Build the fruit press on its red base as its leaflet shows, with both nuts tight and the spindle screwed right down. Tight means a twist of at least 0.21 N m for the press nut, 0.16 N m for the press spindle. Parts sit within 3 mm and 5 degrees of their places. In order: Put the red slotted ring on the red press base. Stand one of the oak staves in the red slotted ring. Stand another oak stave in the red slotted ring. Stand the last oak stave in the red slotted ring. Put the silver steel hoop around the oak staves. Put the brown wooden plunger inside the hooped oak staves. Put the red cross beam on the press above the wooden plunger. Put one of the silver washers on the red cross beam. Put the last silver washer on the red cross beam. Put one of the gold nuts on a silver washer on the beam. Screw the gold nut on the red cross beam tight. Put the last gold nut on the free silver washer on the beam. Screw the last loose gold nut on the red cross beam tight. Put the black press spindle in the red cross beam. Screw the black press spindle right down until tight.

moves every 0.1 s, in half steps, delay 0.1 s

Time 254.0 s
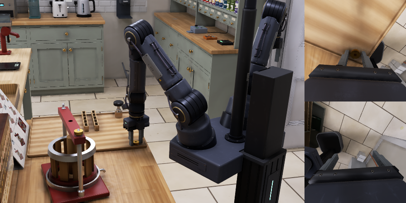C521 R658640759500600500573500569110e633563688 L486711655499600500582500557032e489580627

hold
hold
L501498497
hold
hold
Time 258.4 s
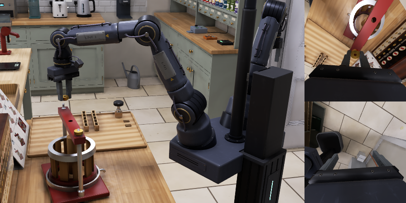C521 R657640759500600500573500569110e633563688 L420639603500600500433500426027e498570600

hold
L500500500
L497502503
L495504504
L493504505
L493504505
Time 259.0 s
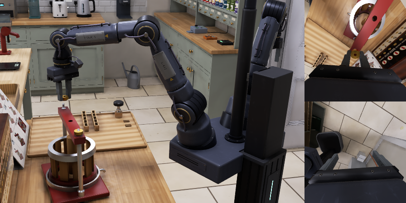C521 R658640759500600500573500569110e633563688 L419640604500600500433500426027e497571600

L495506504
L499508503
L500510500
L500510500
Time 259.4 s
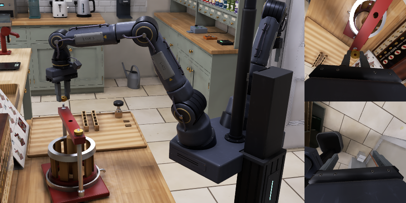C521 R657640759500600500573500569110e633563688 L418641605500600500433500426027e496571601

L500510500
L500510500
L501510497
L501510497
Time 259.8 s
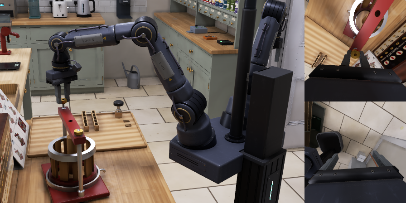C521 R657640759500600500573500569110e633563688 L418644605500600500433500426027e495572602

L501510497
L502510499
L502510499
L502510499
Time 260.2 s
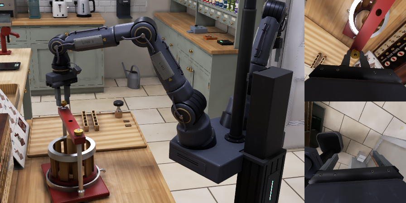C521 R657640759500600500573500569110e633563688 L418646605500600500433500426027e494572602

L501510497
L502506499502500499500
L502498499
hold
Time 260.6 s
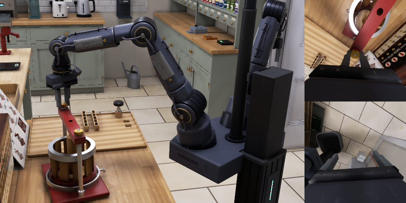C521 R658640759500600500573500569110e633563688 L418647605500600500433500426027e494572602

hold
hold
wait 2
L502498499502546499500
L504498498503592501500
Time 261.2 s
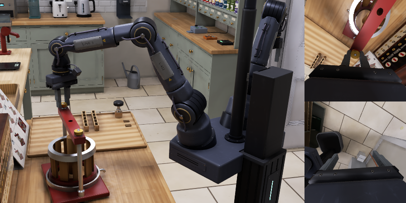C521 R658640759500600500573500569110e633563688 L418647605500600500424500435027e494572601

L504498498503612501500
L504498498502612499500
L504498498502614499500
L504498498502614499500
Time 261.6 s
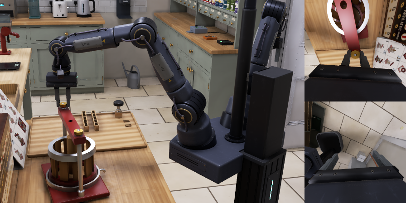C521 R657640759500600500573500569110e633563688 L418647605500600501400500500027e494572599

L504498498500612500500
L504498498500616500500
L504498498500616500500
L503498497501616502500
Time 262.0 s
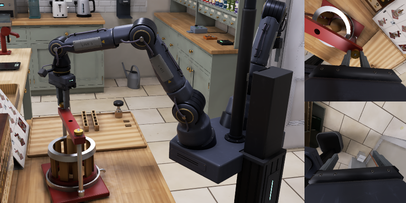C521 R657640759500600500573500569110e633563688 L418647605500600501432500574027e494573597

L503498497501614502500
L503498497501614502500
L503498497501614502500
L503498497501614502500
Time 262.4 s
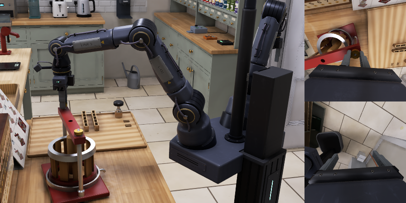C521 R657640759500600500573500569110e633563688 L418647605500600501508499600027e494573594

L503498497503614501500
L501498497503614501500
L501498497501614502500
L501498497501612502500
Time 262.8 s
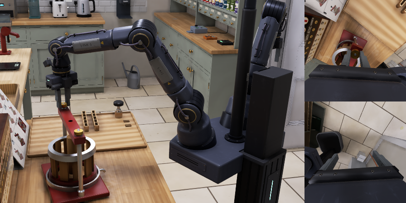C521 R657640759500600500573500569110e633563688 L418647605500600501579499562027e494574592

L501498497500586500500
L501498497500558500500
L501498497501542502500
L501498497500538500500
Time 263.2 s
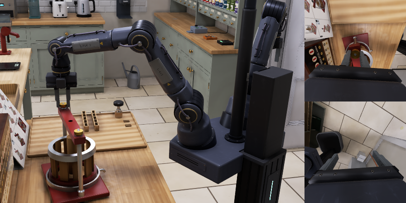C521 R657640759500600500573500569110e633563688 L418647605500600501599500511027e493574591

L501498497500538500500
L501498497501538502500
L501498497501538502500
L501498497500538500500
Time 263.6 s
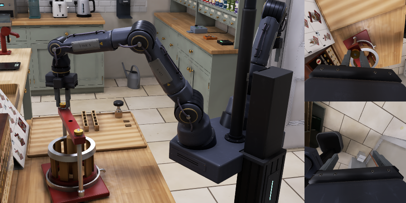C521 R657640759500600500573500569110e633563688 L418647605500600501599500483027e493574590

L501498497500538500500
L501498497501536502500
L501498497501538502500
L501498497501538502500
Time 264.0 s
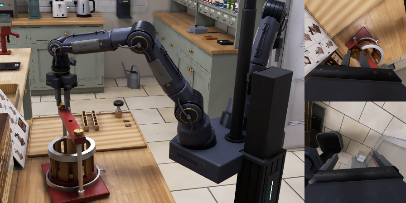C521 R657640759500600500573500569110e633563688 L418647605500600501590500457027e493575590

L501498497501538502500
L501498497501538502500
L502498499501536502500
L502498499501538502500
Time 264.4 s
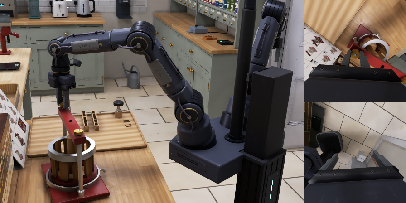C521 R657640759500600500573500569110e633563688 L418647605501600501575500434027e493575589

L502498499501538502500
L501498497501542502500
L502498499501568502500
L502500499501590502514
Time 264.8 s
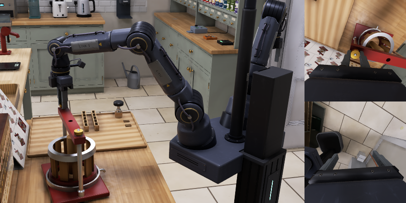C521 R657640759500600500573500569110e633563688 L418647605501600500551500414027e493575588

L502500499501566502511
hold
hold
hold
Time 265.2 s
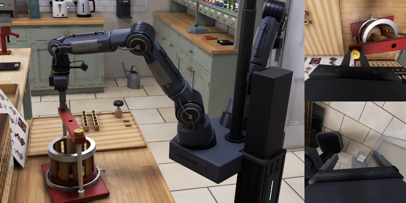C521 R657640759500600500573500569110e633563688 L418648605500600500516500401032e492575587

hold
L502498499501492502500
L501498497500454500500
L501498497500410500500
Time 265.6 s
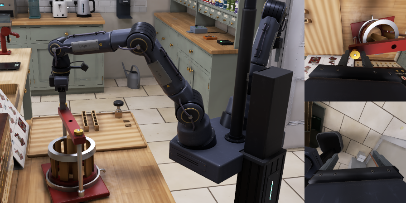C521 R657640759500600500573500569110e633563688 L418648605500600500521501402038e493575587

L502498499500386500500
L504498498500382500500
L504498498502384499500
L502498499502384499500
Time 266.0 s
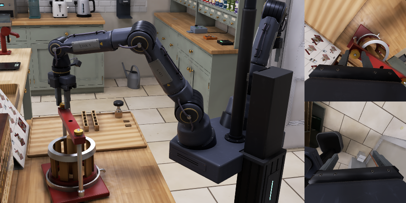C521 R658640759500600500573500569110e633563688 L418648605500600500584500446038e493575589

L502498499500382500500e502498504
L504500498499384498500
L504500498500384500500
L502498499500390500500
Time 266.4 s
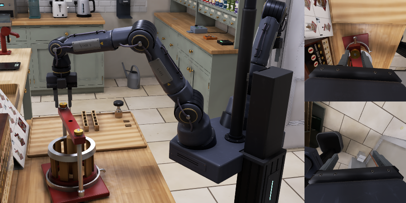C521 R658640759500600500573500569110e633563688 L418648605500600500596500528038e494574591

L502498499500416500500
L502498499500444500500
L502500499500458500500
L502498499502462499500
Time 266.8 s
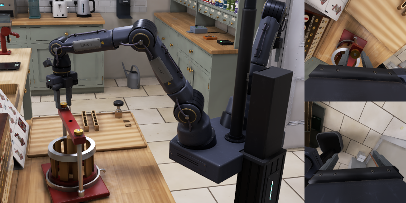C521 R657640759500600500573500569110e633563688 L418648605500600500567500575038e494573592

L502498499502460499500
L501498497500456500500
L501500497500432500500
L502500499500404500500
